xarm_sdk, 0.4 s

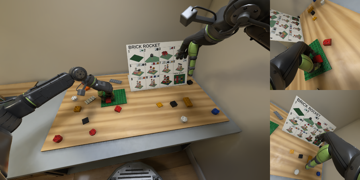R 445 -210 312, 0 0 -100, 100 0 0, 96, tips 15 -12 123, 21 106 124, 4 106 125, -13 107 122, -28 104 102. L 497 149 44, 1 2 -100, -18 98 1, 15, tips 16 -26 124, 16 -66 125, 7 -45 63, -10 -43 56, -22 -42 51. Base. Head -2 46. Camera 102 -3 525, 69 -2 -72, -3 -100 0
right.set_servo_cartesian([444.7, -210.0, 311.5, -179.9, -0.1, 90.0])
right.set_gripper_position(850)
right.move_thumb(15.0, -12.0, 123.1)
right.move_index(21.1, 105.6, 124.2)
right.move_middle(4.0, 106.3, 125.3)
right.move_ring(-12.5, 106.7, 121.6)
right.move_little(-28.1, 104.4, 102.2)
left.set_servo_cartesian([497.3, 148.5, 44.1, 179.2, 0.8, -169.7])
left.set_gripper_position(129)
left.move_thumb(16.0, -25.7, 124.1)
left.move_index(15.7, -65.5, 125.2)
left.move_middle(6.6, -45.0, 62.8)
left.move_ring(-10.0, -43.1, 55.5)
left.move_little(-22.0, -41.9, 50.6)
base.move(0.0, 0.0, 0.0)
head.move(-1.9, 45.9)

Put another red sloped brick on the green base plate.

right.set_servo_cartesian([445.2, -209.6, 311.3, -180.0, -0.1, 90.0])
left.set_servo_cartesian([497.4, 149.3, 37.9, 179.2, 0.7, -169.2])
left.set_gripper_position(0)
left.move_thumb(21.4, -60.8, 110.1)
left.move_index(21.3, -31.5, 110.0)
left.move_middle(6.6, -44.2, 63.4)
left.move_ring(-10.1, -43.3, 55.4)
left.move_little(-21.2, -41.0, 51.0)
